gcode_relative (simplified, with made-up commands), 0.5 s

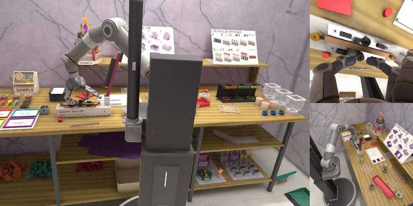R 428 493 99, 7 -14 -99, 42 -89 16, 26, tips 0 -26 158, 30 124 157, 0 23 160, -30 123 158. Base. Camera -1008 149 739, 91 -8 -40, -6 -100 7

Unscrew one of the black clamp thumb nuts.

G91 G1 X-0.5 Y0.4 Z-8.1 A-0.1 B0.5 C0.5 S20.0
M100 (thumb) 0.0 3.5 0.2
M100 (middle) 0.0 -4.5 -0.1
M100 (ring) 0.0 0.6 -1.0
